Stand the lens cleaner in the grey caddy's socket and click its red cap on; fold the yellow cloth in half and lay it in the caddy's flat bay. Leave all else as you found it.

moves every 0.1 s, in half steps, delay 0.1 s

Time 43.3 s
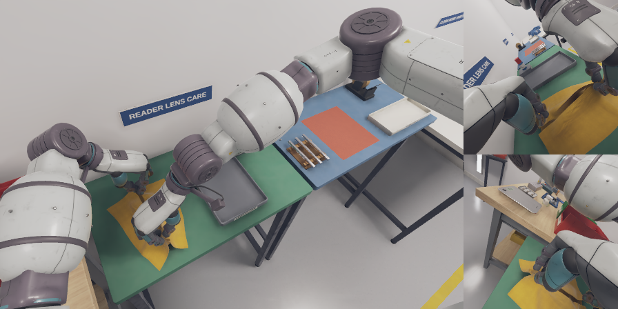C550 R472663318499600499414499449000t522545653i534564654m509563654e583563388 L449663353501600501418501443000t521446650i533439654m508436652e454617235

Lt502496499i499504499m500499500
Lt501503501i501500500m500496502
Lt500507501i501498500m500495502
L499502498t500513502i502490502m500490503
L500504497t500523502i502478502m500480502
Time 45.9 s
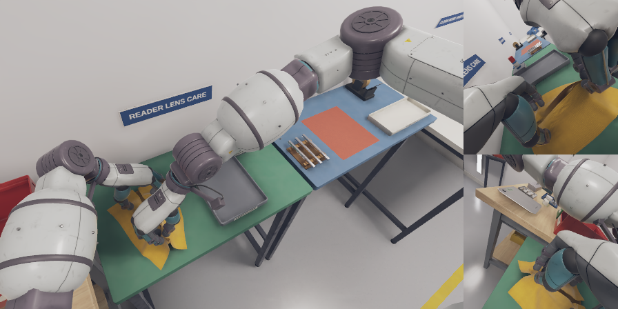C550 R472663318499600499414499449000t522545653i534564654m509563654e583563388 L452671348501600500418501443055t521480653i533405654m509404655e455620229

L500522500
L500514500
hold
R500500500
Lt500500501m501500500
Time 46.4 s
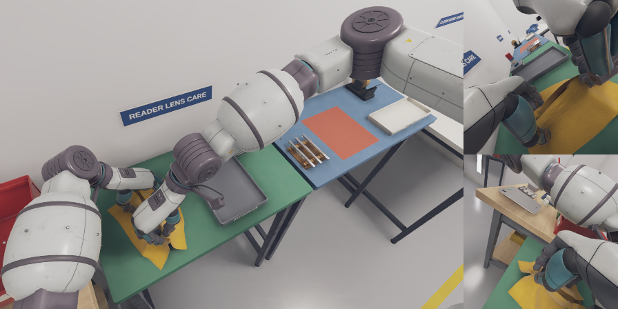C550 R472663318499600499414499449000t522545653i534564654m509563654e583563388 L452675348500600500418500443054t521479653i533404654m509405654e456621230

hold
Lt500499500i500501500m500502500
L500508500t500496500i500505500m500505500
L500508500502502499500t500492500i500508500m500508500
Lt500489500i500511500m500510500
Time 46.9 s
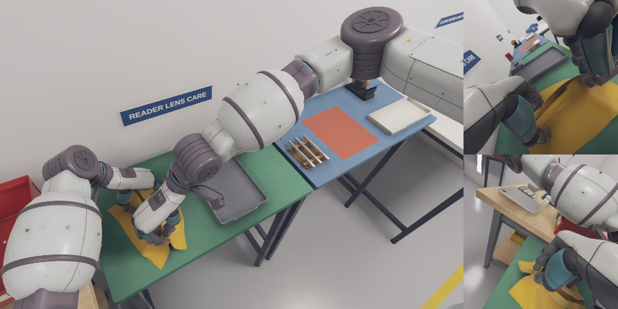C550 R472663318499600499414499449000t522545653i534564654m509563654e583563388 L452675348500600500418500443052t522479653i533405654m509408654e456621230

L500506500502500499500t500488500i500511500m500506500
L501506502t500488499i500504500m500505500
Lt500493499i500504500m500504500
Lt500492499
Lt500493499
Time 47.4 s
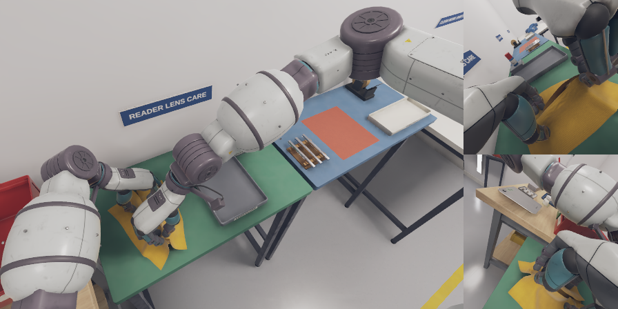C550 R472663318499600499414499449000t522545653i534564654m509563654e583563388 L452675348499600500418500443036t521474654i533417654m509417654e456621229

hold
Lt500492499
hold
L501504502t500497499
Lt501489498i500504499m500504499
L502502503t501481496i499508498m499509497
L501498502t502476494i499511497m499511496
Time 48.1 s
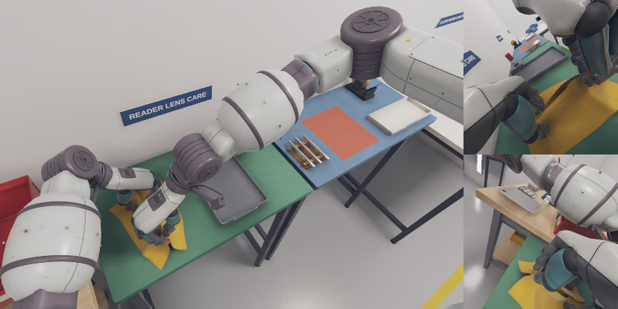C550 R472663318499600499414499449000t522545653i534564654m509563654e583563388 L452675348500600500418500443027t522467653i534419654m509420654e456621229

Lt502481495i499509498m499509497
L500496500i499507498m500506498
Lt500493498i499505499m500505499
Lt500493498i499506499m500505499
Lt500492498m500505499
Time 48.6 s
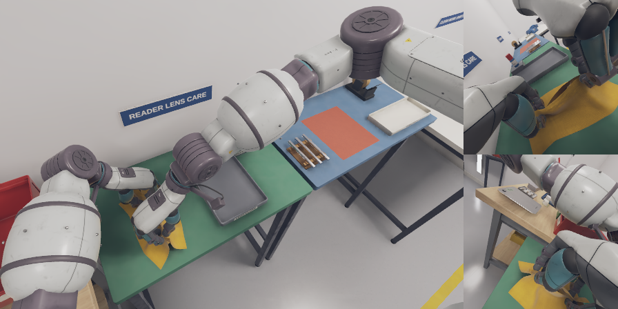C550 R472663318499600499414499449000t522545653i534564654m509563654e583563388 L452675348500600501418501443000t523449649i532429652m508430651e456621229

Lt500491497i500507498m500506498
Lt500490497i500508498m500507498
hold
L500496500t500489497i499508498m499507498
L498488501t501487496i498509498m499508497
L498478501e490486500
L497470502t501486495i498509497m500509496
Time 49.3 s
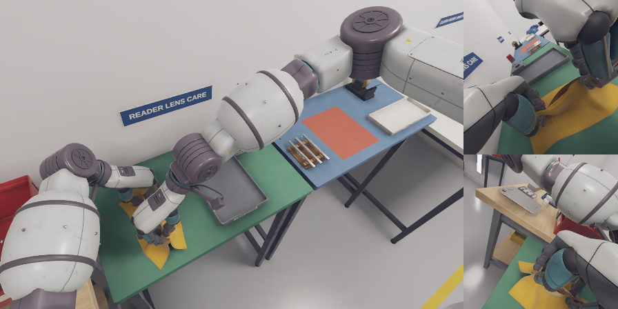C550 R472663318499600499414499449000t522545653i534564654m509563654e583563388 L452674348500600501418501443000t523450650i533430653m508431653e456621229

L497464502i499510496m500509496
L498462504
L498468504t501485494
L498476504m499510496
L498486501
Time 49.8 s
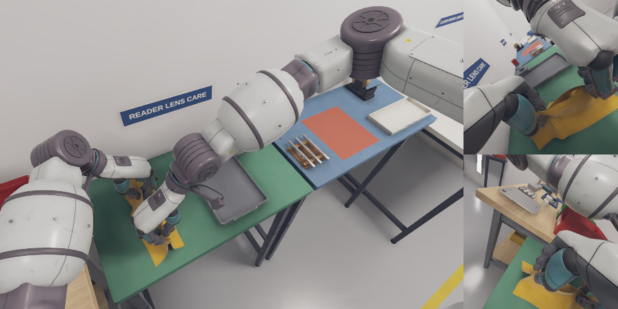C550 R472663318499600499414499449000t522545653i534564654m509563654e583563388 L452664349500600501418501443000t524450651i534431654m509432653e453617230

hold
Lt500484494
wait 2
Li498510497
R501498502 L501498502
R504492502 L504490502
R505480503500502500500 L505478503t500483494m499510495
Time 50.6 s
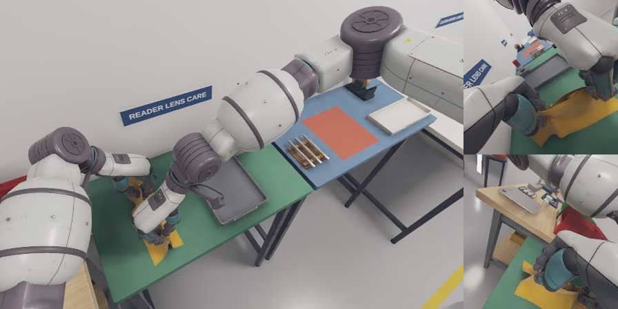C550 R472663318499600499414499449000t522545653i534564654m509563654e583563388 L452662349501600501418501443000t523451651i534432654m509433654e453617230

R511464507500506500500 L511464507i498510496
R516450510500506497500 L517452512
R525446518500506497500 L526450520
R535452531502508499500 L535454531497500500500t501482493
R550470547500508500500e558468528 L549468545
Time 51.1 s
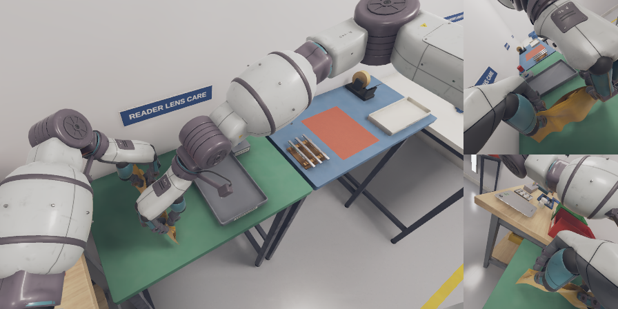C550 R477651322500600500411500454000t522545653i534564654m509563654e588556391 L456651353500600501418501443000t523451651i534432654m510433654e452614233

R560484562500506500500 L559484561
R567498572499506498500 L569500573500498500500
R570508575499506498500 L571508576
R569518570 L569516570
R566526560500504500500e573502518 L565524559
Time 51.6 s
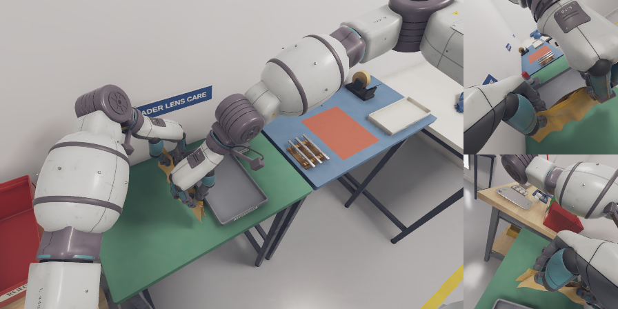C550 R494649339500600500409500459000t522545653i534564654m509563654e608551399 L473649371501600499418500442000t524451651i534432654m510433654e456617249

R559536548 L557534546
R553540537e543498509 L553542537
R550548534500500497500e524478504 L549548533
R547546534e510462500 L551548531
R547546534e503460498 L548544531
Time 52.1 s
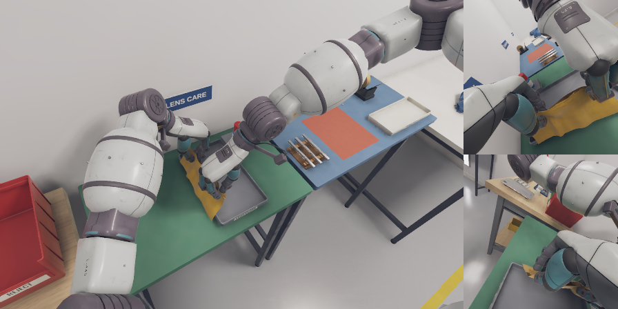C550 R509660351500600500408500460000t522545653i534564654m509563654e622550403 L488660383501600499418500442000t524451651i534432654m510433654e463623261

R549548530e499466498 L548546528
R545542528e499470498 L546542529
R542532528e498470497 L542532528
R538524526e495466497 L538524526
R535520521e492470496 L536520520
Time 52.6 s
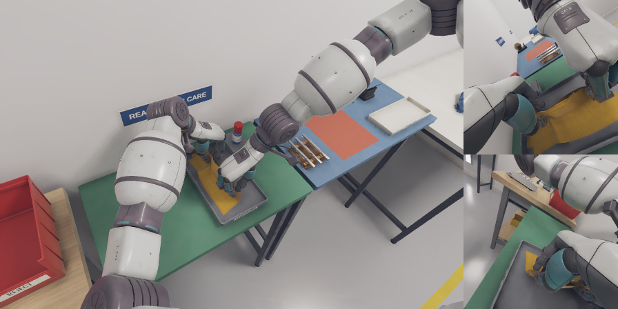C550 R521671360500600500408500460000t522545653i534564654m509563654e623541403 L500670391501600499418500442000t524451651i534432654m510433654e471628268

R527512517e492472496 L528512516
R521504514e491470495 L521504514
R515502509e488476494 L515502509
R508502504e488484494 L508502504
R502500503e492490496
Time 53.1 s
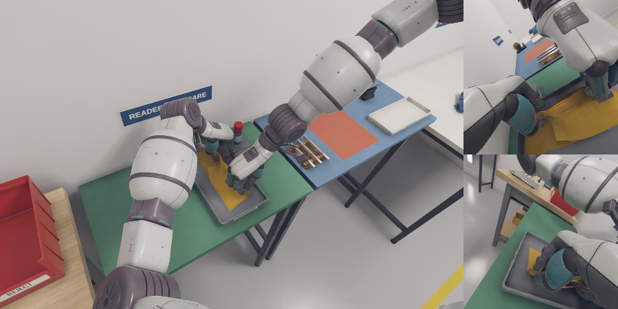C550 R527673363500600500408500460000t522545653i534564654m509563654e621534402 L506673394501600499418500442000t524451651i534432654m510433654e474630273

Re496496498
Re498500501
Re500500500
Re500500500
Re500500500
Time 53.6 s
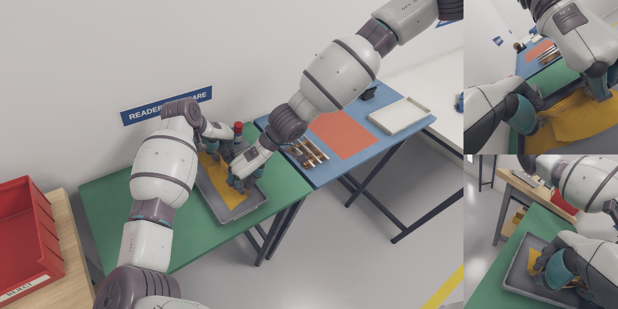C550 R527673364500600500408500460000t522545653i534564654m509563654e620533401 L506673395501600500418500442000t524451651i534432654m510433654e475630273

Re500502500
hold
hold
Rt502518494i498493497m499494496 Lt500487495i498507497m499507496
Rt501505498i500504499m499505499 Lt499500499i499498499m499497499
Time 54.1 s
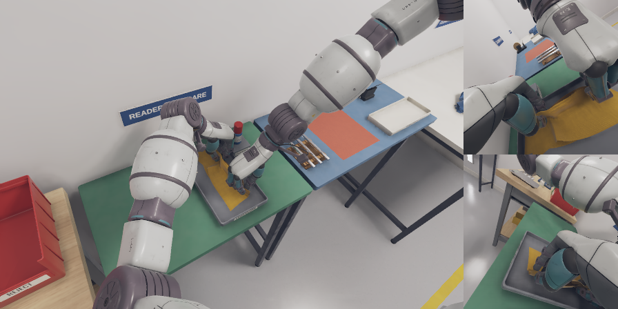C550 R527673364500600500408500460000t522545653i534564654m509563654e620533401 L506673395501600500418500442000t524451651i534432654m510433654e475630273

Rt500494500i500512500m500514500 Lt498510501i499490500m499490500
Rt500491501i500513500m500515501 Lt498513502i500489501m500488501
Rt499489501i500512500m500512501 Lt498514502i500490501
Rt500495501i500506501m500505501 Lt499506502i500496501m500496501
Ri500502500m500501500 Lt500502500i500499500
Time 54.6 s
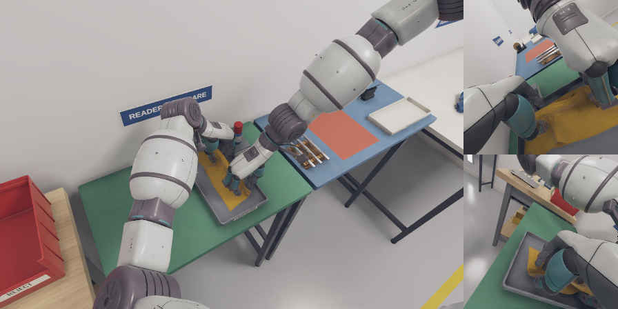C550 R527673364500600500408500460022t521537653i533579654m509579654e620533401 L506673395501600500418500442022t521463653i533421655m509421654e475630273

Lt500499500
R501494502i500499500 L501494502
R501486502e491474495 L501486502
R503468500e486452488 L501468502
R503454498t500499500i500501500e492440483 L502452499t500501500i500499500m500499500
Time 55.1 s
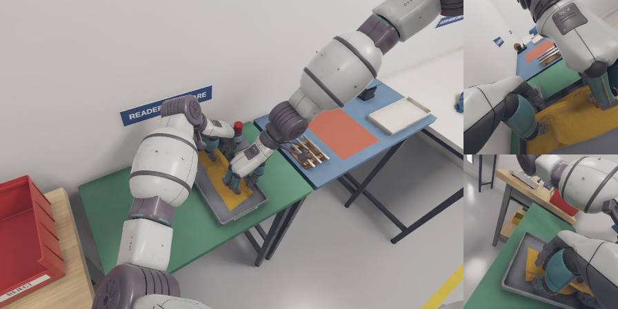C550 R527671364500600500408500460023t522536653i534579655m509580654e620531401 L506671395501600500418500442022t521463653i533421655m509420655e474629273

R497432492501502502500t500496500i500504500m500504500e498432481 L496432495t500505500i500495500m500495500
R492420486t500492500i500508500m500507500e498424476 L491420489t500508500i500492500m500492500
R488410479499504498500t500492500i500508500m500508500e503420475 L488410482t500508500i500492500m500492500
R488406472499508498500e531446488 L487404474500500500500
R489418473499508498500e557486504 L489418473i500498500m500498500
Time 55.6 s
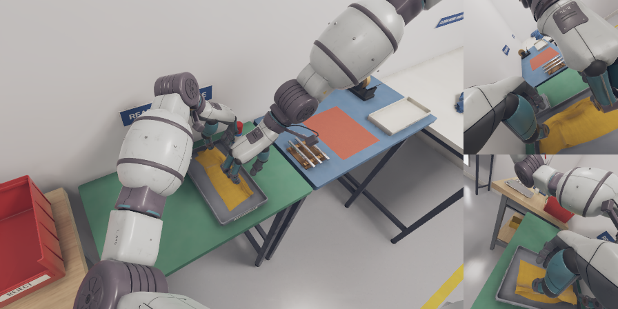C550 R525650361500600500407500463038t521529654i534587655m509587654e620512396 L505650392500600500418500442038t521471653i534413655m509413655e469624273

R494436479500506500500e556508509 L492436481
R498466488500504500500e532510508 L498466491
Re511506504 L499490498
R497500500 L497502500
L496496501
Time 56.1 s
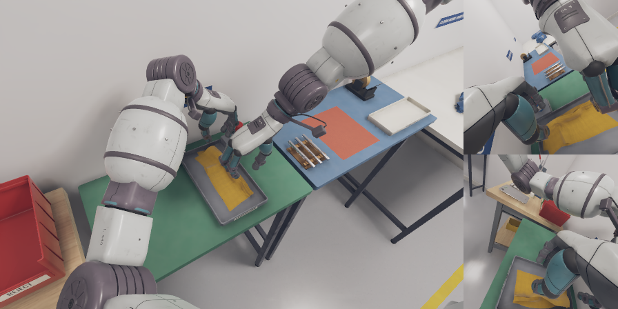C550 R525639357500600500406500467040t521528653i534588655m509588654e630512397 L504639388500600500418500442040t521472653i534412655m509412655e465619272

hold
hold
hold
R502502499 L503502500
R500502500
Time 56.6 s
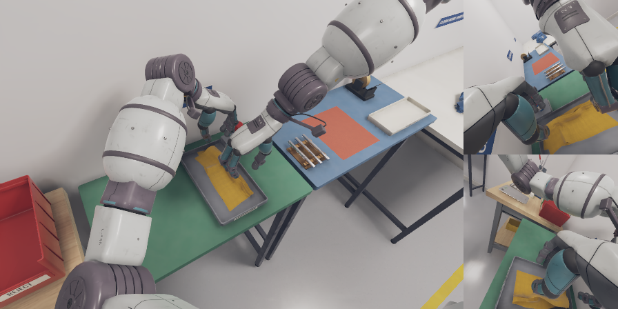C550 R524639357500600500406500467040t521528653i534588655m509588654e630511397 L503639388500600500418500442040t521472653i534412655m509412655e465619272

hold
hold
hold
hold
L500500500
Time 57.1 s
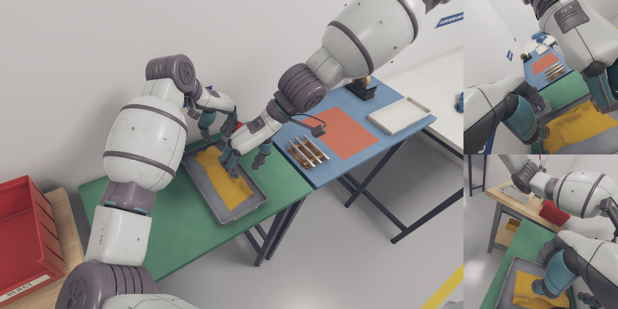C550 R524639357500600500406500467040t521528653i534588655m509588654e630511397 L504639388500600500418500442040t521472653i534412655m509412655e465619272

hold
hold
hold
hold
hold
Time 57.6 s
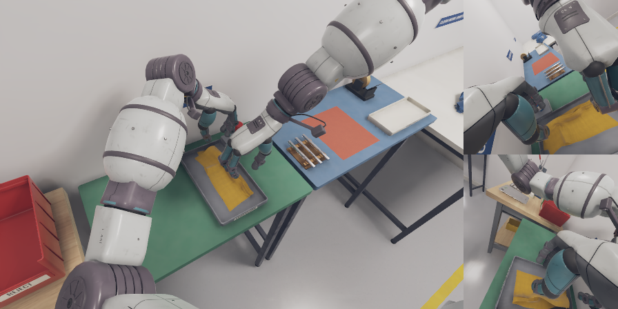C550 R524639357500600500406500467040t521528653i534588655m509588654e630512397 L503639388500600500418500442040t521472653i534412655m509412655e465619272

hold
hold
hold
hold
hold
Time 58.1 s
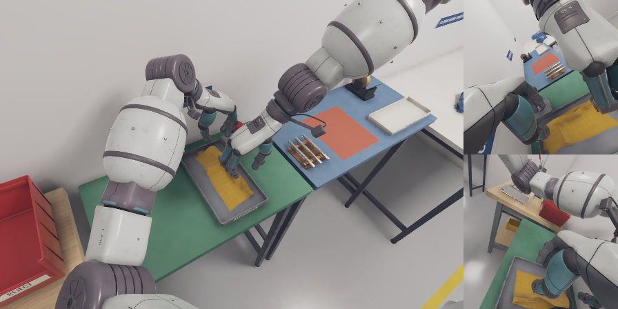C550 R524639357500600500406500467040t521528653i534588655m509588654e630512397 L504639388500600500418500442040t521472653i534412655m509412655e465619272

done
